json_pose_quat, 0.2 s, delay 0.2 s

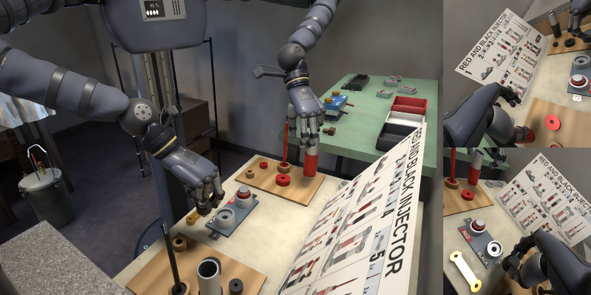R 467 -89 108, 0 0 -100, 72 70 0, 20, tips 15 30 124, 23 64 125, 6 66 125, -10 41 57, -21 41 52. L 436 221 154, 1 0 -100, -96 28 -1, 48, tips 15 -16 124, 24 -78 125, 6 -78 126, -10 -41 66, -21 -39 59. Base. Camera 883 -253 475, -78 41 -47, 49 87 -6
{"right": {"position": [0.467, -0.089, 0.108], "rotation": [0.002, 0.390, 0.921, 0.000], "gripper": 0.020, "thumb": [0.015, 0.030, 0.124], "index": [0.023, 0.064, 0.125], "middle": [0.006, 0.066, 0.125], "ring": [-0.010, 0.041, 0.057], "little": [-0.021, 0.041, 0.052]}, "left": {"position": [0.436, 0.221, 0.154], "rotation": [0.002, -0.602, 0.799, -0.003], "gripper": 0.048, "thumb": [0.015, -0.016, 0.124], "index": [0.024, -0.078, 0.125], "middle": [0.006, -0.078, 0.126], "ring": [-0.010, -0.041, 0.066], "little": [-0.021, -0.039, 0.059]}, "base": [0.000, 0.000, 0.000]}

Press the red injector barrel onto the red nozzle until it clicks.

{"right": {"position": [0.465, -0.072, 0.111], "rotation": [-0.002, 0.342, 0.940, -0.002], "gripper": 0.006, "thumb": [0.016, 0.042, 0.120], "index": [0.023, 0.059, 0.124], "middle": [0.006, 0.058, 0.123], "ring": [-0.011, 0.042, 0.056], "little": [-0.021, 0.041, 0.051]}, "left": {"position": [0.438, 0.277, 0.173], "rotation": [-0.001, -0.673, 0.740, -0.002], "middle": [0.006, -0.079, 0.125]}}
